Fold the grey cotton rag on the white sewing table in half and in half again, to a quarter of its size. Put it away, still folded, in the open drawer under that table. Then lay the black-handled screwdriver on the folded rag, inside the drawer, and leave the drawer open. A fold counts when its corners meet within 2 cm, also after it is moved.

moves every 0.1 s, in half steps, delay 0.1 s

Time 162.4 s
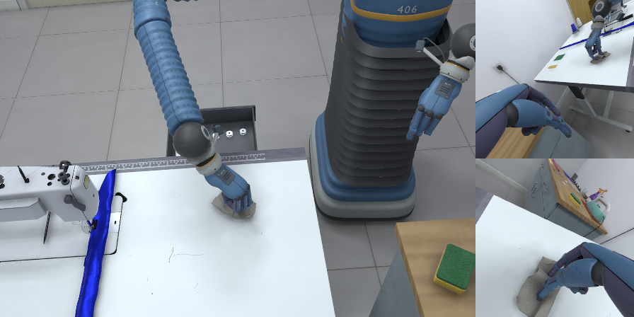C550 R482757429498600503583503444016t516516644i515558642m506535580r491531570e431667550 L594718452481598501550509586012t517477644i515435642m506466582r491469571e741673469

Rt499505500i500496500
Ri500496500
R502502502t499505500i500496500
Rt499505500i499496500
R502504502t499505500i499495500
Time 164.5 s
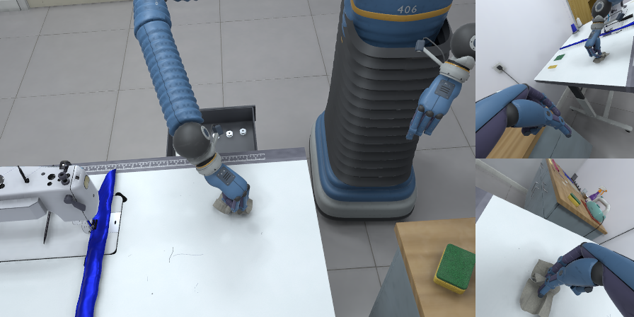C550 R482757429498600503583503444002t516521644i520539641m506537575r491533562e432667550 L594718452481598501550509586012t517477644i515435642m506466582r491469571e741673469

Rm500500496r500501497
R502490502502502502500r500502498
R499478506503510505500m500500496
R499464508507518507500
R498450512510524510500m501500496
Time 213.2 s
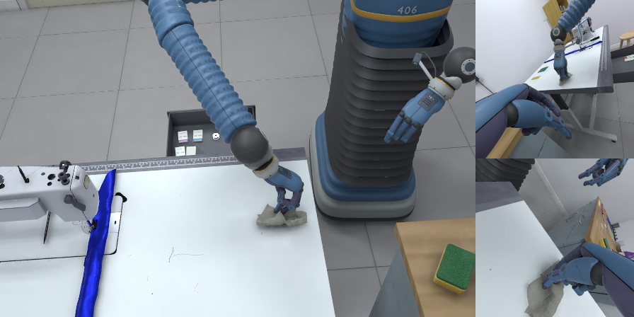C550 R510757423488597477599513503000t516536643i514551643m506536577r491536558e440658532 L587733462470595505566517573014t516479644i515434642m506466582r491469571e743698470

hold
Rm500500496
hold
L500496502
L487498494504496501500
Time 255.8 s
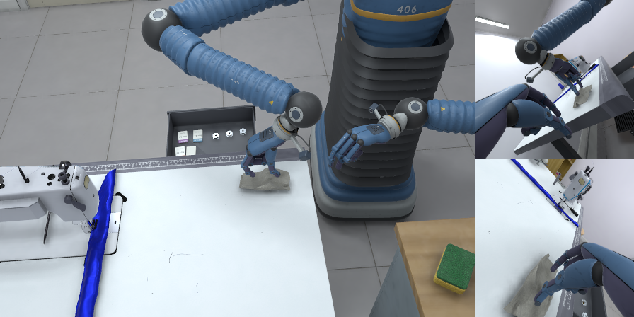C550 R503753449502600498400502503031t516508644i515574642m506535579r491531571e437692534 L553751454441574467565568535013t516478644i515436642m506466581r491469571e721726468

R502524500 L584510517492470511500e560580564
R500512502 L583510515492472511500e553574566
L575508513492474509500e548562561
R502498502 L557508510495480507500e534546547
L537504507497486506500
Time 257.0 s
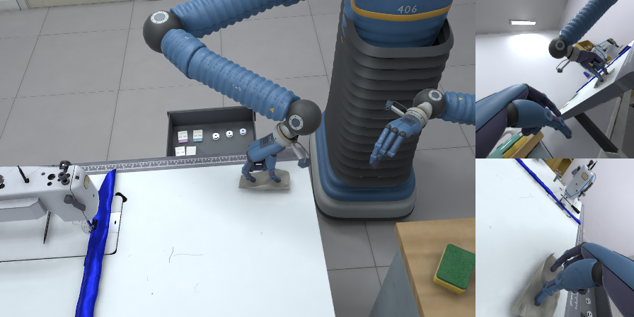C550 R503757449502600498400502504031t516508644i515574642m506535579r491531571e437693533 L578754456446564446545576546013t516478644i515436642m506466581r491469571e740749488

R502504502 L502498500
R502506502
Rt499501500
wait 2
Rt499502500i500498500 L502496502
R502504502t499505500i500495500
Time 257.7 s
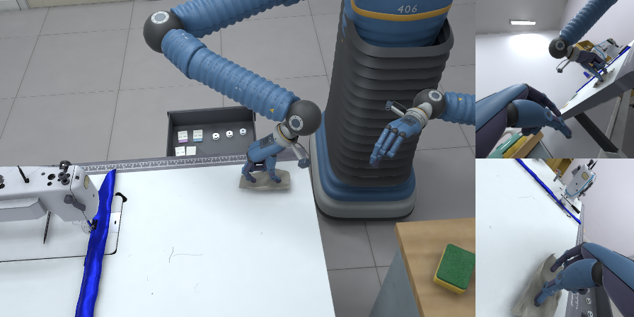C550 R503758449502600498400503504031t515508644i515574642m506535579r491531571e437693533 L578754456446564446545576546013t516478644i515436642m506466581r491469571e740749488

R502502502
Rt499505500i500496500
Rt499505500i500496500
R502504502t499505500i500496500
Rt499505500i500496500
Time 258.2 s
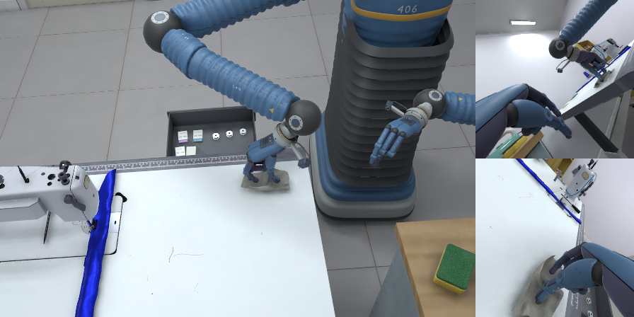C550 R503757449503600498400503504025t515511644i515567642m506535579r491531571e437693533 L578754456446564446545576546013t516478644i515436642m506466581r491469571e740749488

Ri500496500
R502502502t499505500i500496500
Ri500496500
R502504502t499505500i500496500
Rt500505500i500496500
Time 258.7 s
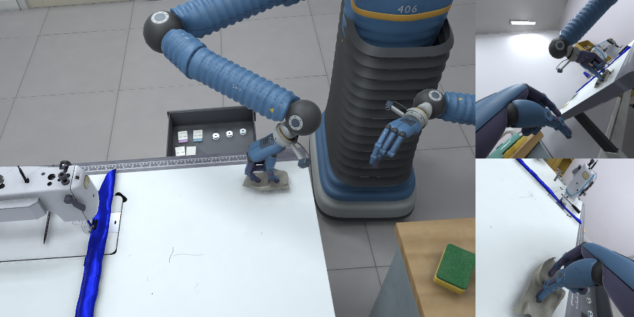C550 R503757449503600498400503504020t515513644i515561642m506535579r491531571e437693533 L578754456446564446545576546013t516478644i515436642m506466581r491469571e740749488

Ri500496500
Rt500505500i500495500
Rt499505500i500495500
Rt499505500i500495500
Rt499505500i500495500
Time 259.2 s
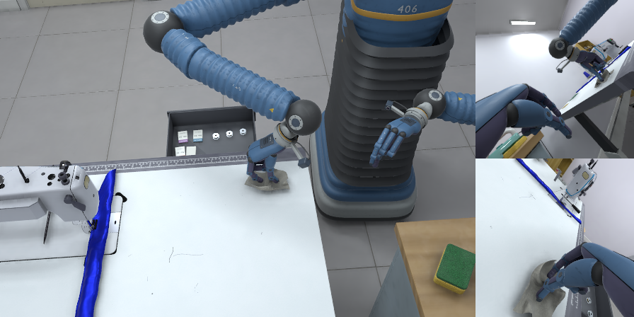C550 R503757449503600498400503504016t516515644i515555642m506536579r491531571e437693533 L578754456446564446545576546013t516478644i515436642m506466581r491469571e740749488

R500502502i500495500
Rt499505500i499495500
R502504502t499505500i499495500
Rt499505500i500494500
Rt499505500i500494500
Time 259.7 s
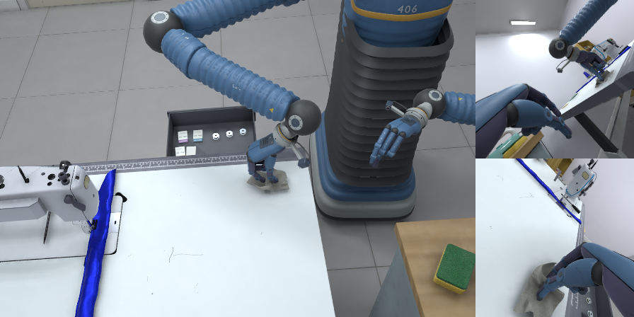C550 R503757449503600498400503504010t516516644i515548643m506536579r491531571e437693533 L578754456446564446545576546013t516478644i515436642m506466581r491469571e740749488

Rt499505500i501495500
hold
R500502502
Rt499505500i500498499
R502504502t499505500
hold
Ri501494498r500500499
Rt500510501i502490495m501499498r500501497
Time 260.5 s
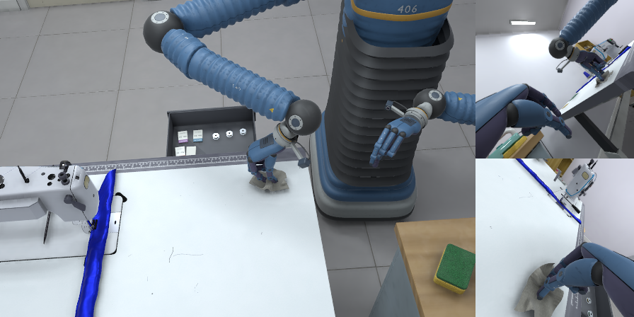C550 R503757449503600498400503504007t516517644i515543643m506536579r491531571e437694533 L578754456446564446545576546013t516478644i515436642m506466581r491469571e740749488

R502502502t500515501i503485493m501500496r500500496
Ri502489494r500500496
Rm500500496r500501496
R500504502m500500496r500501496
Rr500501496
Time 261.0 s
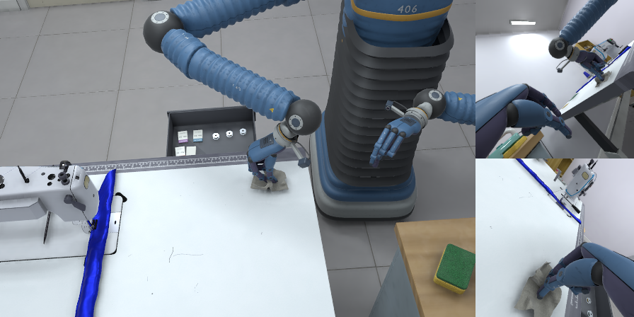C550 R503757449503600498400503504004t516518645i517537641m506537577r491532565e437694533 L578754456446564446545576546013t516478644i515436642m506466581r491469571e740749488

Rm500500496r500501497
R502504502r500501497
Rm501500496r500501497
Rm501500496r500501497
R502494502500500500500r500502498
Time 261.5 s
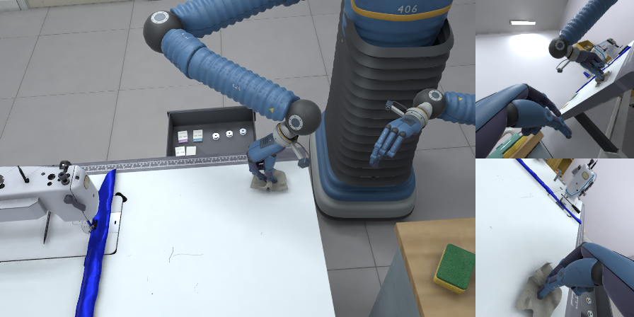C550 R503757449503600498400503504004t515518645i516537641m506537573r491534560e437694533 L578754456446564446545576546013t516478644i515436642m506466581r491469571e740749488

R506486503499500496500m500500496
R510476502500498490500
R518460503499498482500
R530450503499498473500m500500496
R550456505499498469500
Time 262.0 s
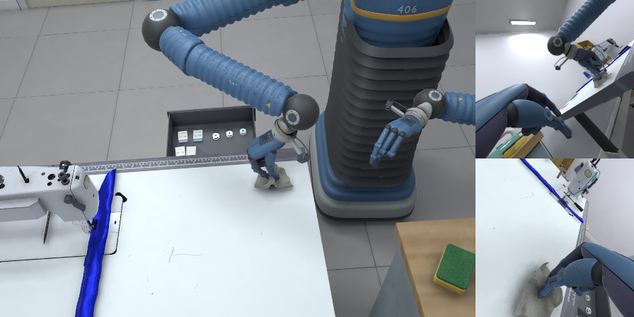C550 R505753449511599498401511503003t515519645i516538641m506537571r491535558e436692535 L578754456446564446545576546013t516478644i515436642m506466581r491469571e740749488

R570470505500496467500
R585486503500496467500m501500497e509504481
R589496504499496469500e512504476
R590498506501494472500
R588504506501494472500
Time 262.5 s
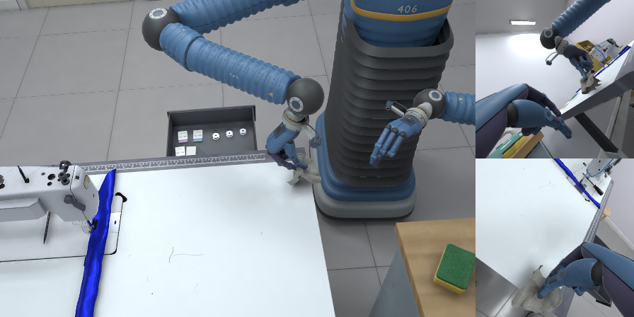C550 R525747449539592498408539500003t516519645i516538641m507538569r491536558e437692534 L578754456446564446545576546013t516478644i515436642m506466581r491469571e740749488

R579514504499496471500
R562524505501498474500
R540528503500498480500
R524526502500500488500
R510514502499500494500
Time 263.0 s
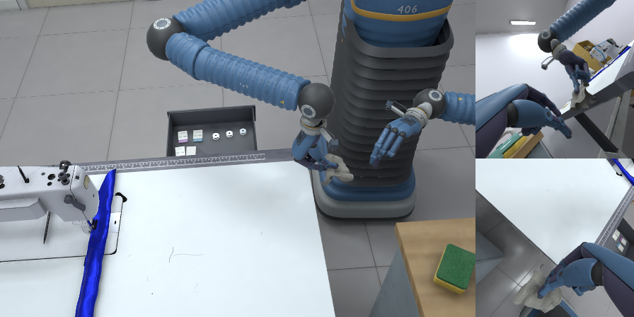C550 R544751450559581500419559497003t516519645i516538641m507538569r491536558e439697530 L578754456446564446545576546013t516478644i515436642m506466581r491469571e740749488

hold
hold
hold
hold
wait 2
R487504502
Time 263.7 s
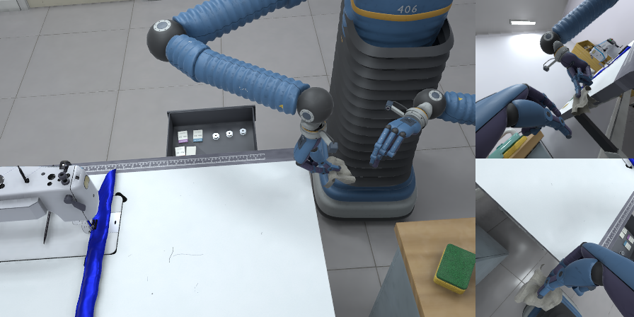C550 R545753450561579500421561497003t516519645i516538641m507538569r491536558e439699531 L578754456446564446545576546013t516478644i515436642m506466581r491469571e740749488

R471510501
R455510500
R447506501500500498500e483488536
R443502500e483488538
R443498500500502498500
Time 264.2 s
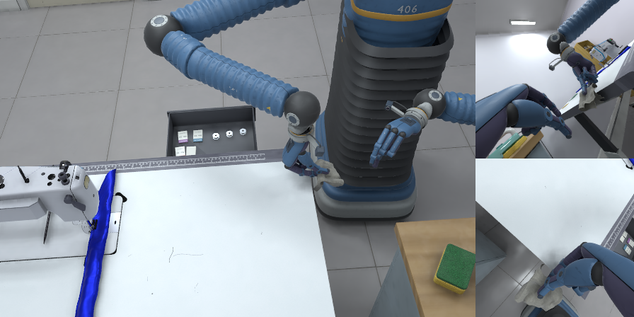C550 R537756450561579500421561497003t516519645i516538641m507538569r491536558e436697537 L578754456446564446545576546013t516478644i515436642m506466581r491469571e740749488

R443498500
R443498500500500498500
R443498500
R445498500500500498500
R451496499
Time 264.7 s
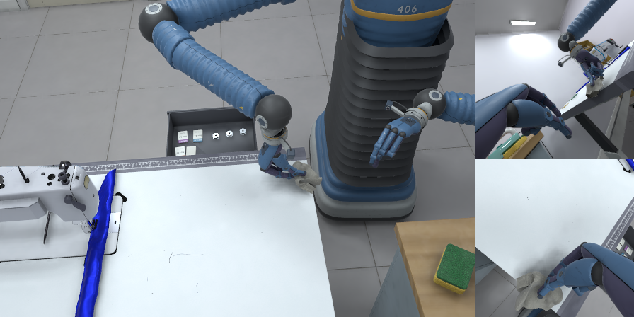C550 R521757449563578500422563498003t516519645i516538641m507538569r491536558e431695548 L578754456446564446545576546013t516478644i515436642m506466581r491469571e740749488

R462496499
R478496500
hold
hold
hold
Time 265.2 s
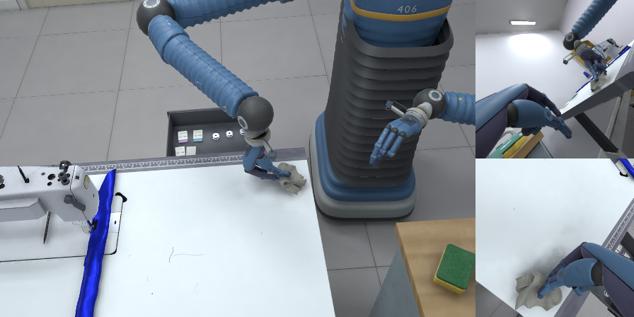C550 R512757449564577500423564498003t516519645i516538641m507538569r491536558e430694553 L578754456446564446545576546013t516478644i515436642m506466581r491469571e741749488

hold
L486492501504496501500t499499498i500501500
L467486500508494499500t499495498i500505500
R502496502500500498500 L445478500514492499500t499495498e423500456
L429474499518488499500t499496498i500505500e400498447
L421474498522486500500t499496498i500505500e385502451
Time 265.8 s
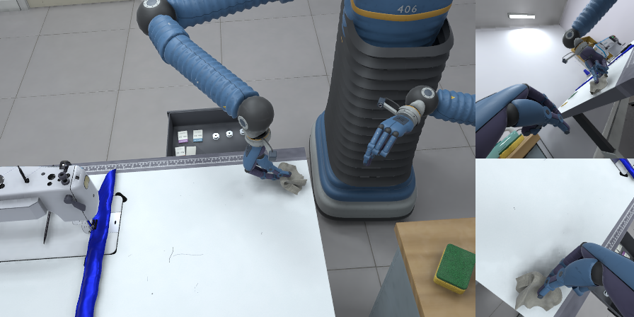C550 R512756449564577500423564498003t516519645i516538641m507538569r491536558e430695553 L571752456448568448543573552002t517469644i515439642m506465581r491469571e731750483

L419476496522486500500t498495498i499505500e383504461
L423480496520488502500i499505500e390508470
L426486495518490503500i499505500e398512482
L428492493517490505500i500506500e402516489
L426494493515490505500i501507499e406514493
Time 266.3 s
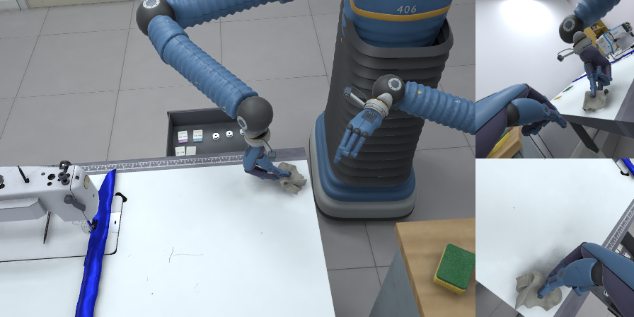C550 R512757449564577500423564498003t516519645i516538641m507538569r491536558e430695553 L550748455453577456536561570000t517459643i515446643m506465581r491469571e703751474

L428496493515490505500i501508499e407514498
L432496494515490505500t499500499i501504498e413512501
L446498496513492504500t499498499i501506497m500500498r500499498e430510504
L462496497508494503500m500500497r500499497e451506503
L482496499t499498499r500500496
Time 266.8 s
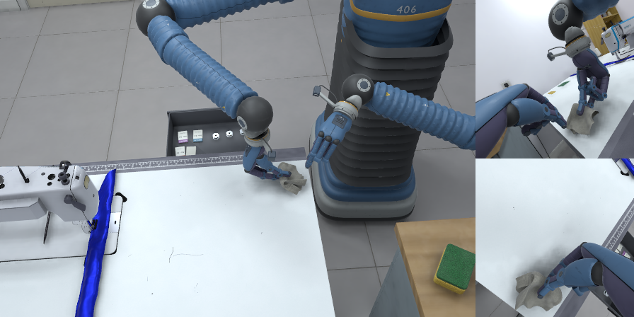C550 R512757449564577500423564498003t516519645i516538641m507538569r491536558e430695553 L532748453454581464527551581000t516460643i515448643m506465581r491469570e680754473

Lm500500497r500500496
L502496500500500500500m500500497r500499497
R502496500 Lr500499498
Li500505498m500500497r500499499
L502500502t499499498
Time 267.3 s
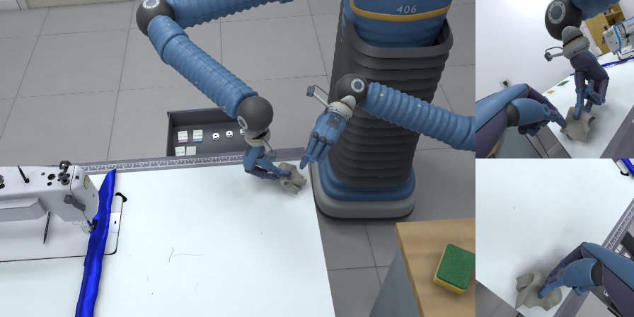C550 R512756449564577500423564498003t516519645i516538641m507538569r491536558e430694553 L529748453454581465526550583000t517460643i515449643m506465579r491467564e677754473

L498512500m500500497
L496522497i501505498m500500497
L495524495t499502499i501505499
R502496502 L496520491502502502500i501505499
L497514485i500505498r500500501
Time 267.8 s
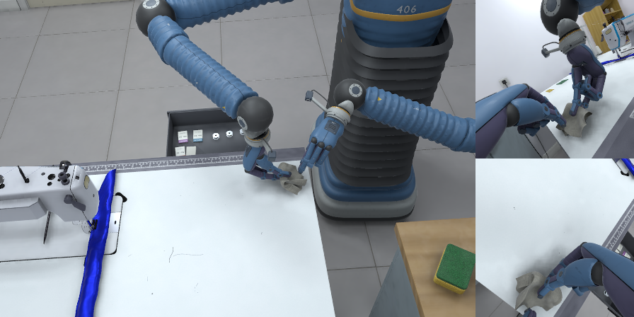C550 R512757449564577500423564498003t516519645i516538641m507538569r491536558e430695553 L528753452454581465526550583000t517458642i515447643m506464577r491467564e677757475

L499506482500500500500t499503498i500504498m500501499e500496498
L499500484t499498498i500506498r500501501e497492495
L499498486t499493498i501510496m500501498e496494497
L499500486t499488497i502516493m500500497r500499497e496498497
L499498484t500488497m500500497r500499497e496498497
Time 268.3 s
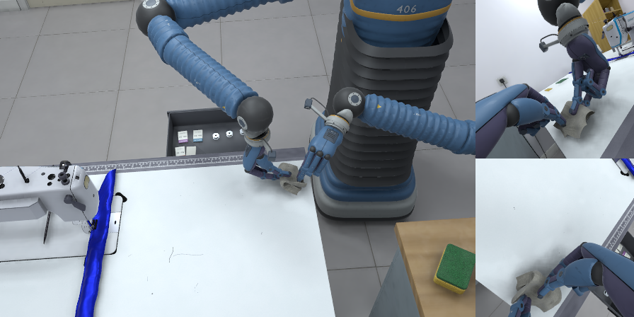C550 R512757449564577500423564498003t516519645i516538641m507538569r491536558e430694553 L527755448454582466526550583000t517457642i515447644m506465577r491468565e678756475

L499500484i503516493m500500496r500499497e496498499
L499498486r500499497e496498499
L499500486t499488498i502517493m500500496r500499497e494498499
L498500487m501500496r500499497e494500499
L499498492t499487498r500499498e494500499
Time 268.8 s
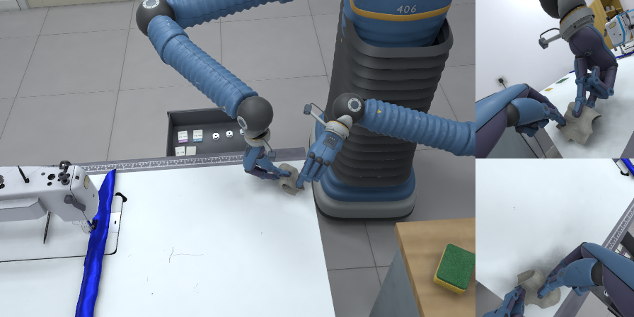C550 R512757449564577500423564498003t516519645i516538641m507538569r491536558e430694553 L526756443454582465526550583000t517456642i515447643m506464574r491466560e678755474

Li503517493m500500496e496500501
hold
hold
Lm500500496
hold
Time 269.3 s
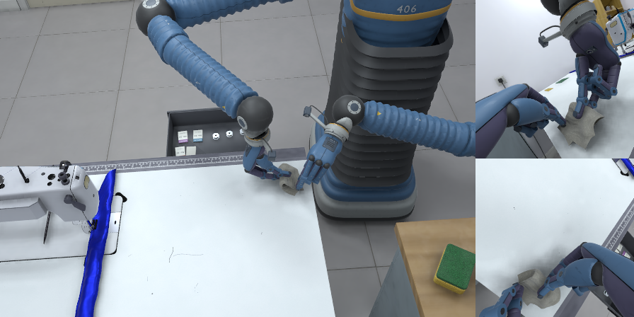C550 R512757449564577500423564498003t516519645i516538641m507538569r491536558e430694553 L526757442453581465526550583000t517457642i515448643m506465572r491465558e678755474

hold
Lm501500496
hold
hold
Lm500499497
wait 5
L500498502
L498500500
L498502500
L498502498
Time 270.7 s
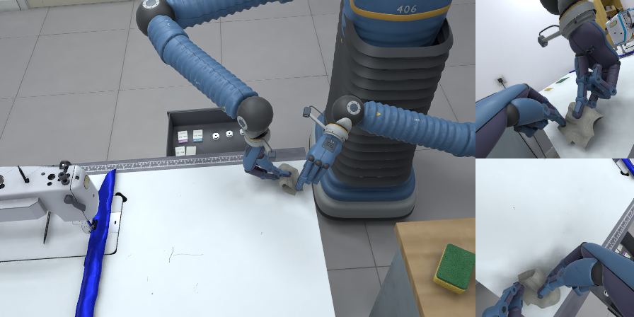C550 R512757449564577500423564498003t516519645i516538641m507538569r491536558e430694553 L525757442453581465526550583000t517457642i515448643m506465569r491465558e677755474

L498502498
L500502500
L500502500
hold
hold
Lm500499497
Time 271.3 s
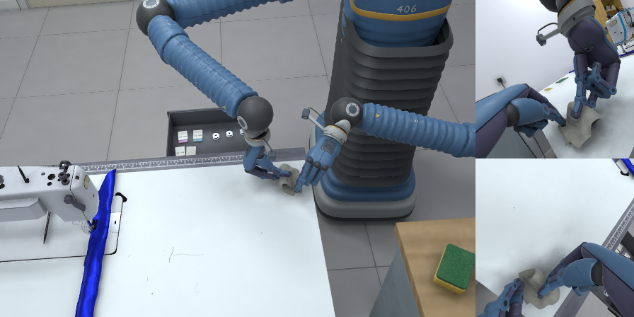C550 R512757449564577500423564498003t516519645i516538641m507538569r491536558e430694553 L525758441453581465526550583000t517457642i515448643m506465569r491465558e677756474

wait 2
L502486502m501499497
L504470501
L510456500e498482487
R502494500 L518454501e504478487
R499496492502496502500 L524464500e512484490
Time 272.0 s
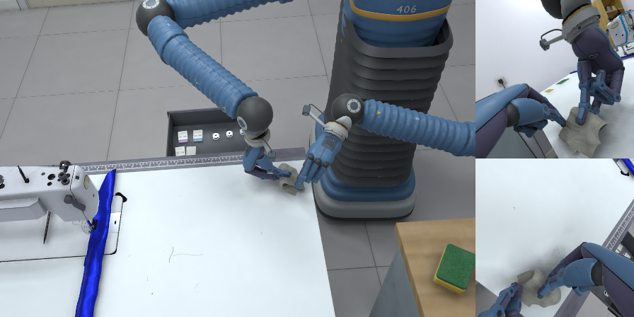C550 R512757449564577500423564498003t516519645i516538641m507538569r491536558e430694553 L525753441453581465526550583000t517457642i515448643m507464568r491465558e677754473

R497496481506494503500 L527474499e515490495
R496498475510492502500 L518486499
R497496473512492502500 Lt499498500i501510496r500499499
R495496473511492504500 Lt499503500i501505498m500499500r500501502
R495496473509490504500e516502456 Li501505498m500500504r500502505
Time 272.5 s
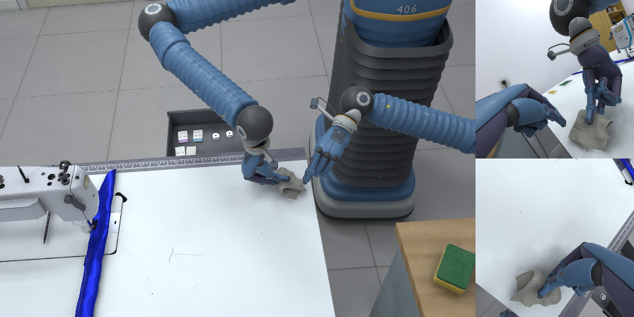C550 R511757445563577509423563498003t516519645i516538641m507538569r491536558e432696546 L530748441453581465526550583000t517458643i515448643m507465568r491464558e680751471

R496496475508490503500 Lt499500499i501506498m500500505r500502505
R500494480508494503500 Lr500501503
R500494490 Li500506498
R500496498502498500500 Li500505498r500500501
Lt498502499m500500503r500500501
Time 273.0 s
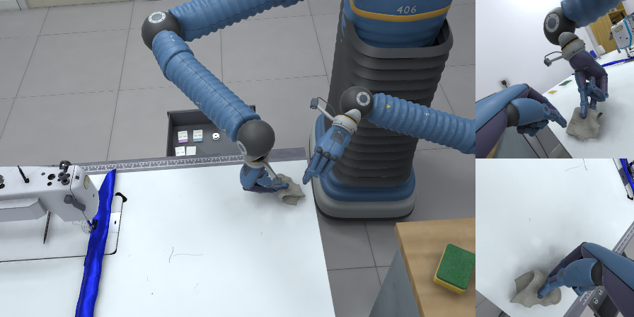C550 R510757439560578519421561498003t516519645i516538641m507538569r491536558e435696537 L530748441453581465526550583000t517459643i515448643m507465572r491467563e680751471

Lr500501502
Lm500500503
Lt499502499
hold
Li501505499
hold
Li500504499
Lt498504499m500499503r500500501
Li500503499
Lm499500504r500500502
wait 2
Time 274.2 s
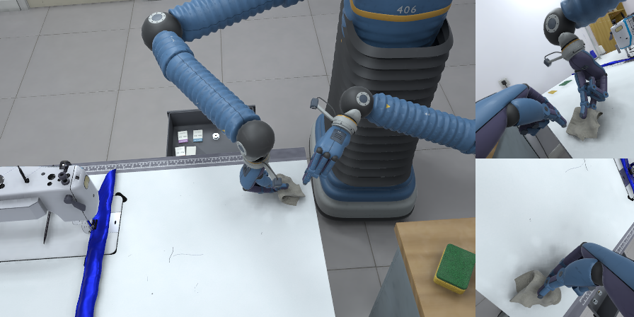C550 R510757439560578519421562497003t516519645i516538641m507538569r491536558e435696537 L530748441453581465526550583000t517458643i514447644m506466576r491468567e680751471

Lt499504499
Li501504499
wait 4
Lm499499501
hold
Li501504498
hold
Lt499503499
Lt499502499i501505498m499500500r500500499
Lm499499498r500500498
R497490506498502498500 L506494503500502500500r500500497
R490482512495504493500 L511492508502508498500m500500498
R482470523492508488500 L520488514505514497500t499503499m500500498r500499499
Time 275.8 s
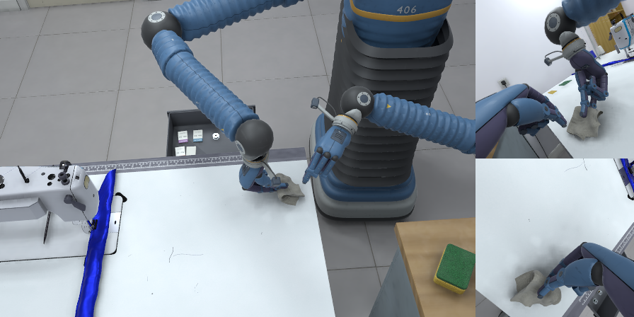C550 R509756440561577518422563497003t516519645i516538641m507538569r491536558e435696538 L530748441453582466527550582000t517458643i517447643m504465575r491468565e681751471

R472458534487512481500 L529486517507522493500r500499499
R461454546485514479500 L533484522510528492500e554458481
R455460561487512481500 L532482524512532492500
R454470575493508484500 L528482527512534492500i500504499
R454486587498504489500 L519484532510534490500
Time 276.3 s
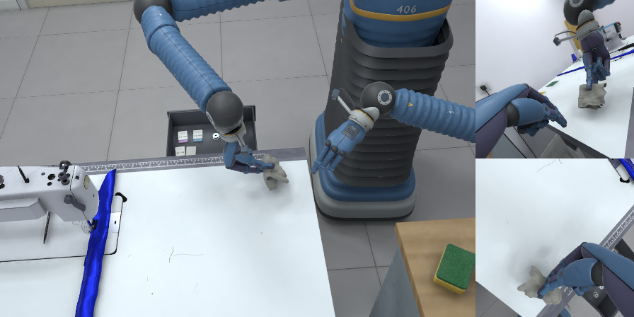C550 R500746450574568503432574497003t516519645i516538641m507538569r491536558e428691560 L537745447453587484549541577000t518459643i517447643m504465574r491467564e692743468

R452496595499502492500 L504488533506532489500
R450498597499500494500 L492492535504530487500t499504498e496446477
R452500597501498494500 L485494538504528487500e484446477
R452498597501498494500 L481492537504528489500i500503499r500500501
R452504597501500494500 L479496537504526489500t498506499m500500501r500501501
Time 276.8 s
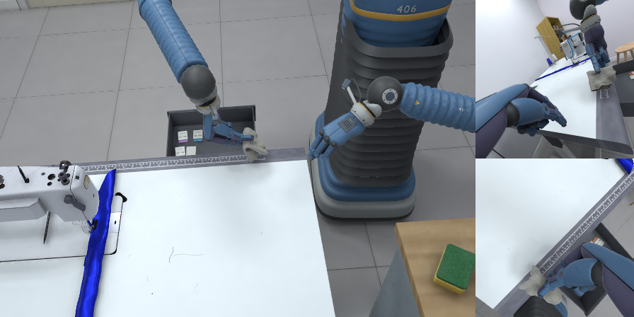C550 R487746475578562502438578497003t516519645i516538641m507538569r491536558e425683591 L537744457461592500572530562000t518458642i516447644m504465574r491467564e696730462

R454512595501500494500e512474602 L478494535502526488500m500500502r500501502
R461530580501500494500 L478494535502526488500t498506498
R474552556 L479496535504524489500
R486570532 L483494529502522490500e467464490
R496580513 L486496524501516492500
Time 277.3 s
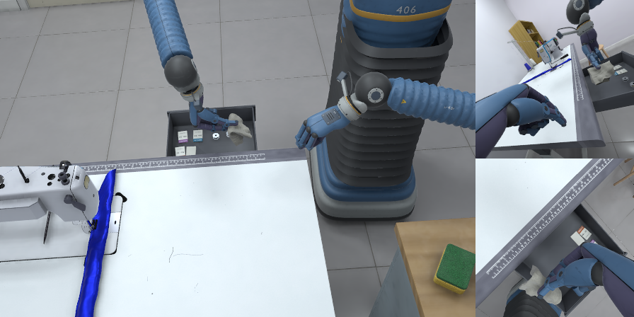C550 R478755495581559502441581498003t516519645i516538641m507538569r491536558e428676614 L531744467472596511588520544000t518457642i516446644m504465575r491468566e689720458

R497580504e494516475 L493496515501510496500
R494578501499500504500e493516468 Li500504499
R486564499499500508500e495510473 L502496502
R476544500499500516500e496504477 L502490502500500500500
R467538504500500520500e499510486 Lt499508498i500504499
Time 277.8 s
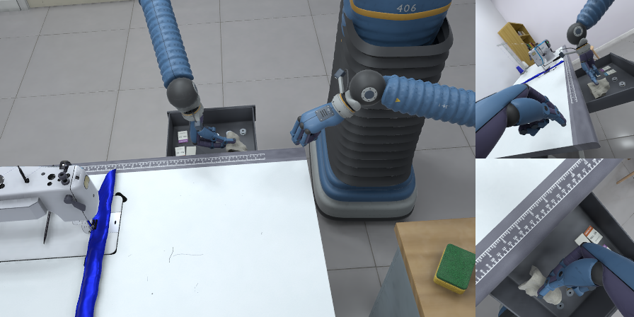C550 R474775496579561502439579498003t516520645i516538641m507538569r491536558e427677610 L530743469476596512591518538000t518457642i516445644m504465575r491468566e686715457

R464522500498500522500
R465518500498500520500 Li500503499m499500501r500500501
R470508499498500520500
R473506501499500518500
R480504500499500516500 Li500504499m500500501
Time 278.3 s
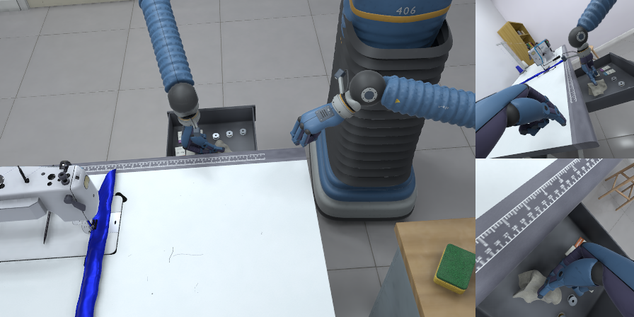C550 R464783496566575502425566497003t516520645i516538641m507538569r491536558e426678608 L530743469476596513591517538000t518456642i516445645m504465576r491468566e685716457

R486502501500500512500
hold
Rm500499498 Lm499500500
Lt498509498
Li501504499m499500501
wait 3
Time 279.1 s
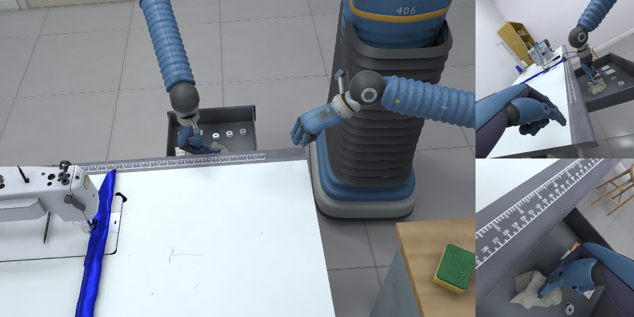C550 R461784496561579502421561497003t516520645i516538641m507538569r491536558e426677608 L530743469476596513591517538000t518456642i517445645m503465576r491468567e685716457

Lm499500500
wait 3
Li501504498
Lm499500500
Lr500500499
Rt500513500 Lt498508498i500505499m499500499r500500498
Rt500511500i501496497m500498500r500499502 Lm500500498
Rt500507500i500509500m500500502r500498506
Rt499504499i499519501m500498506r500498506 Lt498509498m500500498r500500499
Rt499501499i499520501m500495508r500497509 Li500504499m499500499
Rm500495508r500499507
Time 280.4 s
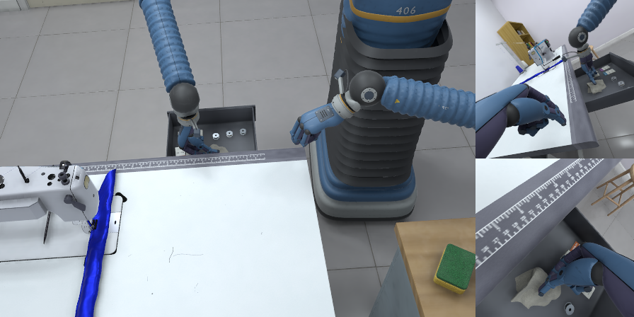C550 R461784496561579502421561497007t516523645i516552641m506537572r491533564e426677608 L530743469476596513591517538000t518456642i519445645m502465574r491467564e685716457

Rr500499505 Lm500500501
Ri499506502m500499504 Li500504499
Ri499507502m500500503 Lr500500501
Ri499507503 Li500503499
Ri499508503m501500503 Lt498510498m500500501
Ri499509503
R498498502t499498500i499511503m500500503 L497498504
R486492501t498497500i499514503 L486498512498498498500t498509498i500504499
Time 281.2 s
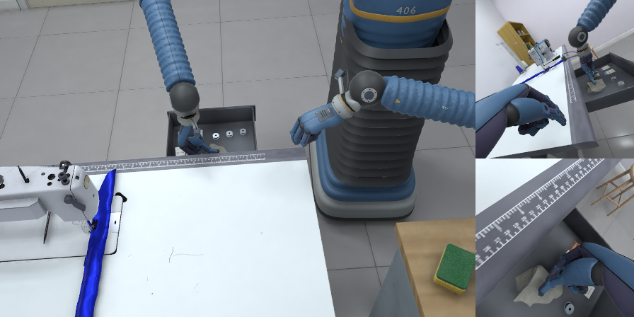C550 R461783496561579502421561497007t517523644i516556641m506534577r491532570e426677608 L530743469476596513591517538000t518456642i519444645m502466575r491467565e685716457

R473484501i499515502 L472498521495496495500
R471476503499502504500m500500503 L453498534492494490500
R477468506498502510500i499509501 L441500546490492488500t498510498m501500500
R488460508496500520500i500499500 L434502553490492488500e396474502
R498454512493500529500i500493499 L434504551488492488500e392450503
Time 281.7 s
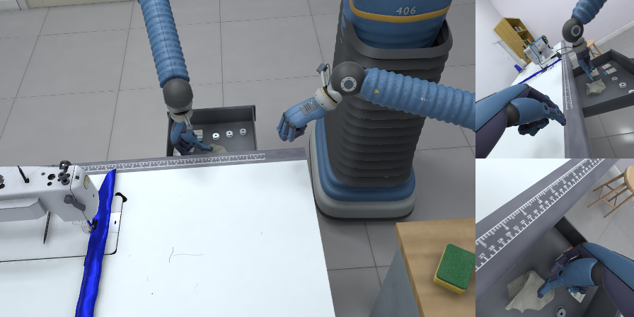C550 R455779496559581501419559497018t516520645i514572643m506534579r491532570e427676611 L520744476482598507590513541000t518455642i519444645m503466575r491467565e671714456

R504450511492500531500i501492499 L432506549488492488500e389450508
R506452511493500529500i501494499 L435514547488492488500i499504499e389470517
R504466509494500521500 L435526543494494491500e400496523
R503478507498500514500i500499500 L436532537497498495500m501500500e414512525
R504488503 L441544532i500503499m501500501e428524526
